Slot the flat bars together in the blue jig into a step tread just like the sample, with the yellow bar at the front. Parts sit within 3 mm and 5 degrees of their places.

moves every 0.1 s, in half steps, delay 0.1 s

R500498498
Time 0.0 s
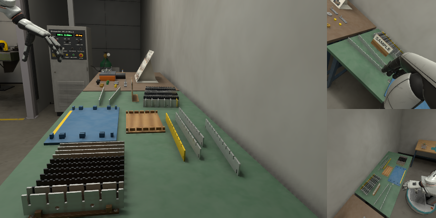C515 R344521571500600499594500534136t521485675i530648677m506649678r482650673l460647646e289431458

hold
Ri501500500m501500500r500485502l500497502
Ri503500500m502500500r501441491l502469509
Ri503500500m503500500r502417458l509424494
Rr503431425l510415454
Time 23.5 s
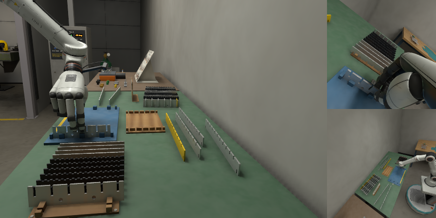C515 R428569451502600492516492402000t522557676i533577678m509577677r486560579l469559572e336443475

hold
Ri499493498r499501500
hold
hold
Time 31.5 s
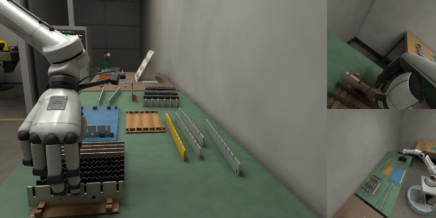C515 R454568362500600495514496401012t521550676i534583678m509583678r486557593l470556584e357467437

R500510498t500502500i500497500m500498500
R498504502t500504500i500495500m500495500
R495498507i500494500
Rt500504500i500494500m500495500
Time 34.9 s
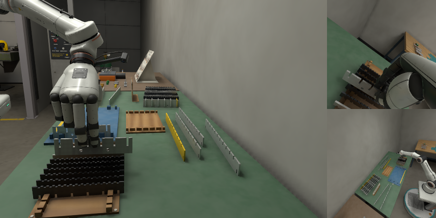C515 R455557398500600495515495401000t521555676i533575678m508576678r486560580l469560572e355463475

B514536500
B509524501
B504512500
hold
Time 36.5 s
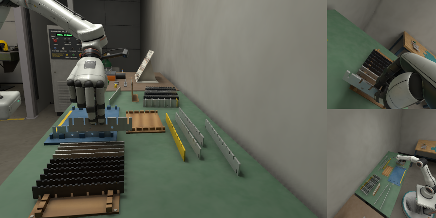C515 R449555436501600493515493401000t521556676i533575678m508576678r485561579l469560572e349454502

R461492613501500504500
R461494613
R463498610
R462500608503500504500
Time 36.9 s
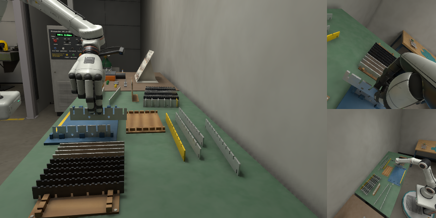C515 R441554459500600492515492401000t521556676i533575678m508576678r485561579l469560572e342446512

R462502608503500506500
R463504610
R462504608
R462504608501500504500
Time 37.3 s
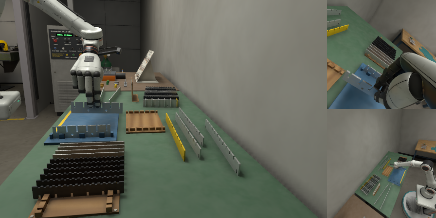C515 R434555483499600492515493401000t521556676i533575678m508576678r485561579l469560572e336441520

R461504611
R462506608503500504500
R462506608503500504500
R462504608
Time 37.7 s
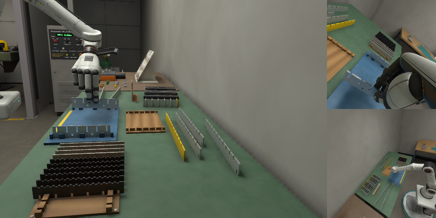C515 R426556506498600491515492401000t521556676i533575678m508576678r485561579l469560572e331439528

R462506608503500504500
R462506608
R465508602503500506500
R469510589
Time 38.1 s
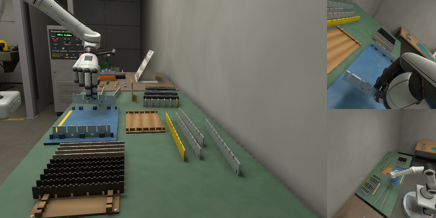C515 R418557529497600491515492402000t521556676i533575678m508576678r485561579l469560572e329439535

R476512571
R484514548
R492514524502500502500
R495508509t500515495m500493496
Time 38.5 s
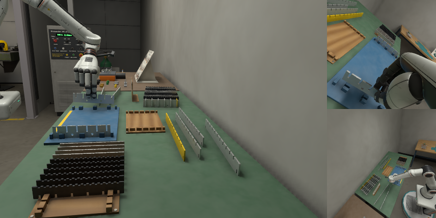C515 R414560542495599491515492402000t521556676i533575678m508576678r485561579l469560572e330441540

hold
hold
hold
hold
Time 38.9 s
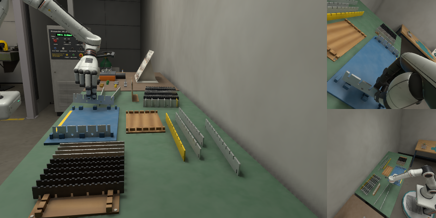C515 R414561543495600492515493401000t521556676i533575678m509576677r485561579l469560572e331441541

hold
R499498496
hold
hold
hold
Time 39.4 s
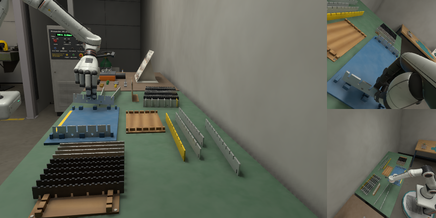C515 R414561543495600492515493401000t521556676i533575678m509576677r485561579l469560572e331441541

R498500498
R500504500497504496500
R500506500497506496500
R500508500
R498508498
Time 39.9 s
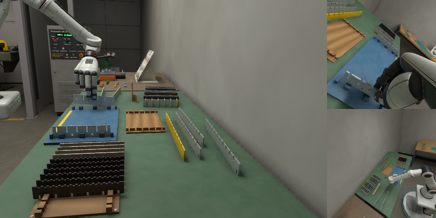C515 R414562543496600491513491401000t521556676i533575678m509576677r485561579l469560572e332442542

R498506500
R497502505
R497500507
R497500507
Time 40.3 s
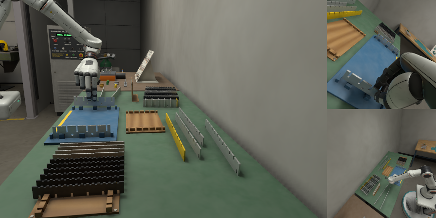C515 R414564544496600491513491401000t521556676i533575678m509576677r485561579l469560572e332442542

R498502502
R498502498
R499502492502500498500
R500504488
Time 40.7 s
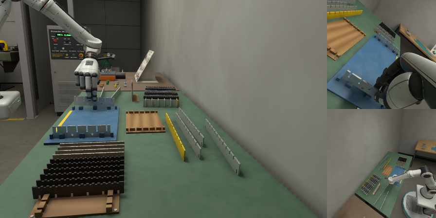C515 R414564544496600491513491401000t521556676i533575679m509576677r485561579l469560572e333443543

R501504492
R500502502
R499500504
R498502500500500498500
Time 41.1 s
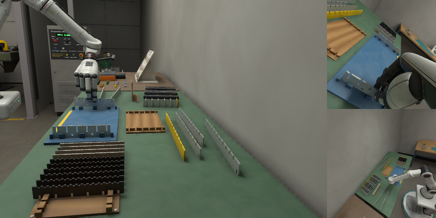C515 R414565544497600492513492401000t521556676i533575678m509576677r485561579l469560572e333443542

R501502494
R501502496500500498500
R500502500502500498500
R498504500501500496500
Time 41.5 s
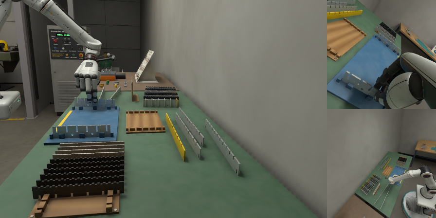C515 R415566543498600491512492401000t521556676i533575678m509576677r485561579l469560572e333443543

R496506499501500494500
R496508499
R496508499501500496500
R495508497
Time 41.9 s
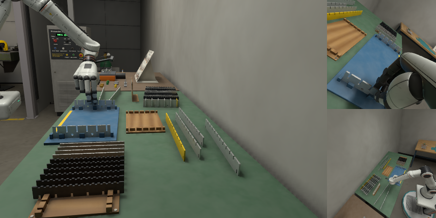C515 R414568544501600492512492401000t520556676i533575678m509576677r485561579l469560572e333443543

R495506497500500498500
R498504498
hold
Rt502515495i499492497
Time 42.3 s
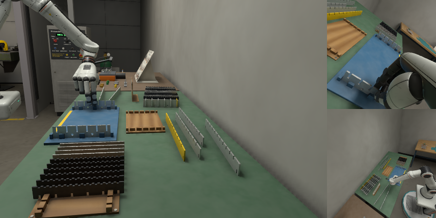C515 R414569543503600492512492401000t521556676i534575678m509576677r485561579l469560572e332443543

hold
Rt501512496i499494497m499494497
R498504498t500505499i499498499m500498499
Rt499500500i499500500m500501500
R498504498t500499500i499501500m500501500
Rt500498500i500502500m500502500
Rt500498500i500502500m500502500
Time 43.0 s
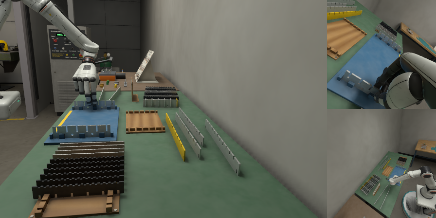C515 R414570543503600492512492401002t520554676i533577678m509578677r485561579l469560572e333443543

Rt500495500i500506500m500505500r500499501l500499501
Ri500506500r500498506l501498505
Rt501498500r500498505l501498504
Rr500498509l501498507
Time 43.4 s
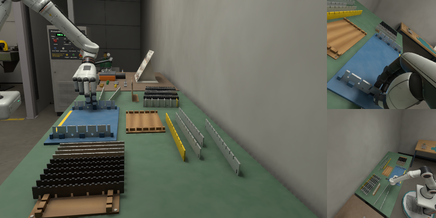C515 R414570543503600492512492401012t520549676i533583678m509583677r486559583l469558575e333443543

R500486498l500500505
R500472498r500500505l500500504
R503458495r500500503l501500502
R510450488500498500500r500500503l501500502
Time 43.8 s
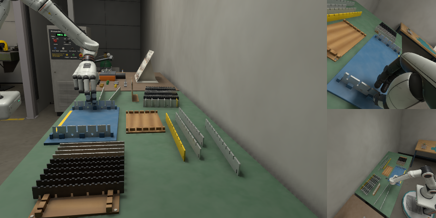C515 R414566543503600492512492401013t521550676i533584678m509583677r486558590l469557581e331442542

R531458470500496500500r500500503l501500502
R554474452500496500500r500500502l500499502
R572490438500492500500
R579496431498488498500
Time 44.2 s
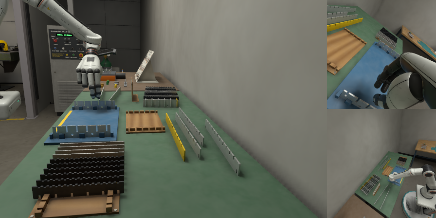C515 R423559536502600492515492401013t521550676i533584678m509583677r486557594l469556583e331441539

R581498431498484498500l501499501
R583500430497482496500
R583500428497478496500
R583502428497474496500
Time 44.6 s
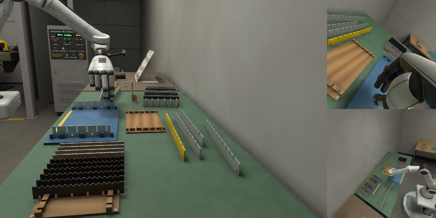C515 R441559521503600492527491404012t521550676i533584678m509583677r486557594l470555585e338444535

R583500428497472494500
R581500431495468495500
R579500431495464495500
R578500433497464494500
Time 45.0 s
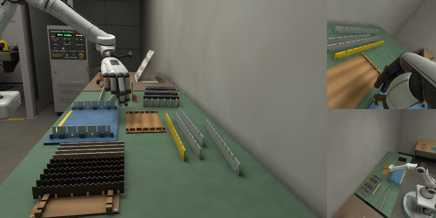C515 R459560506505599491548489413012t521550676i533584678m509583677r486557594l470555585e345448529

R574500436497464494500
R569498441497462492500
R565498444497462492500
R560500447497462494500
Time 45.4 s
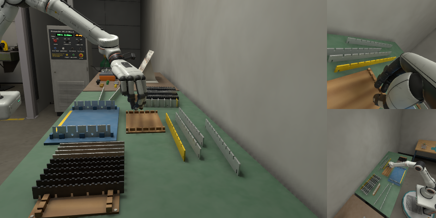C515 R475560492509599491570487429012t521550676i533584678m509583677r486557594l470555585e350451521

R558500451499462494500
R554498452499464492500
R549496457499468492500
R540498464499472494500
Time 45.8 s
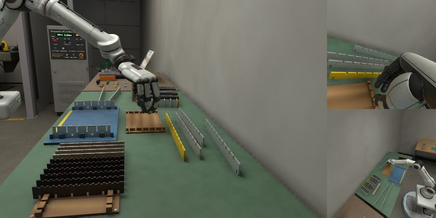C515 R488561482513599493586485451012t521550676i533584678m509583677r486557594l470555585e355456513

R532498472499476494500
R526496477499480494500
R521496480501484496500
R519498482501484496500
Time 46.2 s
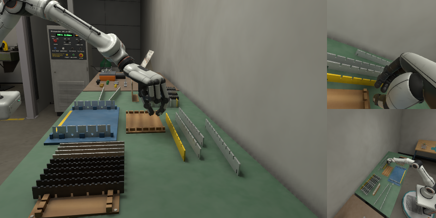C515 R495561476516599494593483466012t521550676i533584678m509583677r486557594l470555585e359461508

R518500485499484496500
R518498485499486496500
R517498483501486496500
R519498482501482496500
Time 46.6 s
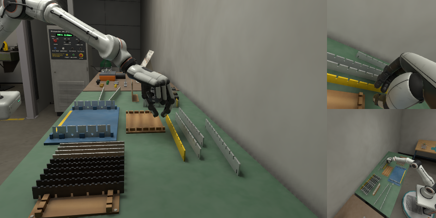C515 R499561472518598496596482477012t521550676i533584678m509583677r486557594l470555585e361465504

R521500480500480498500
R527500479500478498500
R532500476501474496500
R534502472501470494500
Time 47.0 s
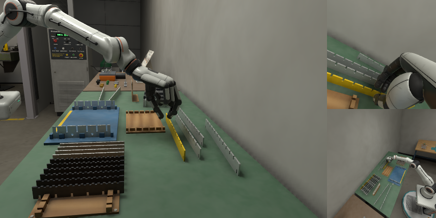C515 R505561467519598498598481492012t521550676i533584678m509583677r486557594l470555585e365472499

R530504472503472493500
R524508477503478495500
R516510487501486496500
R509510494502492498500
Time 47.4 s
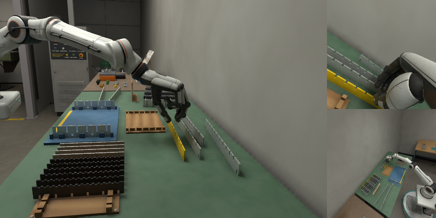C515 R511563462521598502597479511012t521550676i533584678m509583677r486557594l470555585e371488491

R502504500502496498500
hold
hold
hold
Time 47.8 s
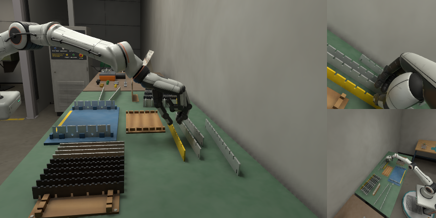C515 R512564462522598503597478513012t521550676i533584678m509583677r486557594l470555585e372494489

R498498500
hold
R498504500
R496518501
R496528503
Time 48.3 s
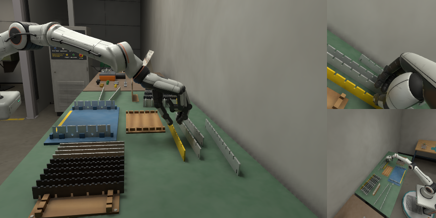C515 R512565461522598503597478513012t521550676i533584678m509583677r486557594l470555585e372494489

R496522503
R496514503
R498510500
R498510500
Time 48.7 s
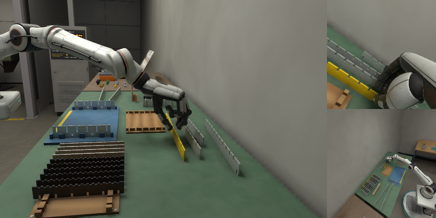C515 R512570462522598503597478513012t521550676i533584678m509583677r486557594l470555585e372495489

R496512501
R496510503
R498510502
R496506501t500505500i500494499m500496500
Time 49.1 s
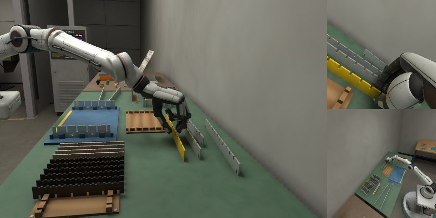C515 R512573462522598503597478513012t521550676i533584678m509583677r486557594l470555585e373496489

R490502500
R490498500i500494500m500496500
Rt500504500i500501500m500496500
R496496501t500499500m500496500
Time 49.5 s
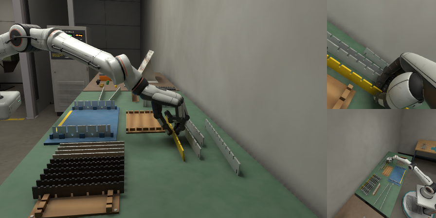C515 R511574461522597503597478513004t521554677i534578678m509579678r486557594l470555585e372495489

Rm500495500
R496498501t500506498i500496499m500498499r500500499l500500499
Rt501515496i499492499m499498498r500500496l501501497
Rt502520493i498490497m499495496l501501496
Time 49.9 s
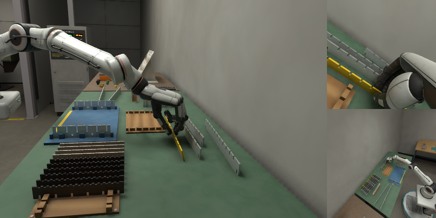C515 R511574461522598503597478513003t521553677i534579678m509576678r486557594l470555584e372495489

Rt502517494m499493496r500500496l501501496
Ri498492497m500492496r500500496l501501496
Rr500500496
Rr500501496l500501497
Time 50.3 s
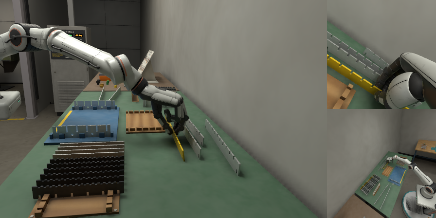C515 R511574461522598503597478513000t521557676i533577678m509577677r486557588l470557579e372495489

R496494503r500501496l500501497
hold
Rr500501496l500501497
R498496502
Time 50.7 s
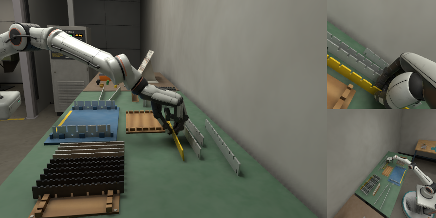C515 R511574462522598503597478513000t521557676i533577678m509577677r486558584l470558575e372495489

hold
R496494503r499502498l500501499
R496484501
R494468501
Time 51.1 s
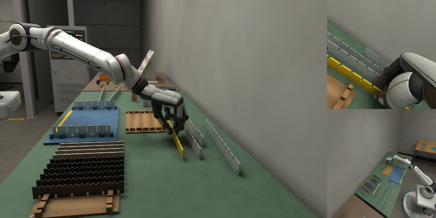C515 R511574462522598503597478513000t521557676i533577678m509577677r486559581l469559573e372495489

R481456505
R461448511
R436454517498500502500
R417466523499500504500
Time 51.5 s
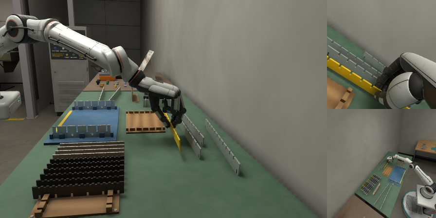C515 R507567463522597503597478513000t521557676i533577678m509577677r485560580l469560573e369485490

R403476527499500506500
R398480530
R394482531499498506500
R390486532499498508500
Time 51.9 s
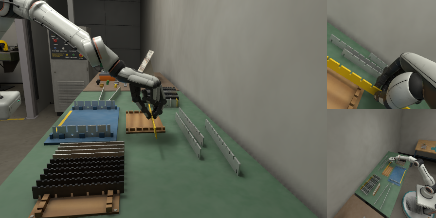C515 R488561468521598502597479512000t521557676i533577678m509577677r485560580l469560573e356462495

R390484532502498510500
R390484532502496510500
R392486531
R390488532499498508500
